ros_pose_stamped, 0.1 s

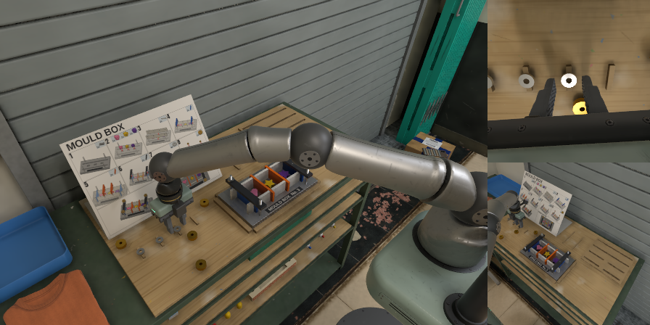R 590 458 43, 0 0 -100, 8 -100 0, 35. Camera -15 710 807, 59 -49 -64, -65 -76 0
pose: {position: {x: 0.5898, y: 0.4584, z: 0.0434}, orientation: {x: 0.999, y: 0.042, z: 0.001, w: 0.001}}
gripper: {position: 0.0346}

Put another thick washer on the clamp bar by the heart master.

pose: {position: {x: 0.5899, y: 0.4586, z: 0.0356}, orientation: {x: 0.999, y: 0.042, z: 0.001, w: 0.000}}
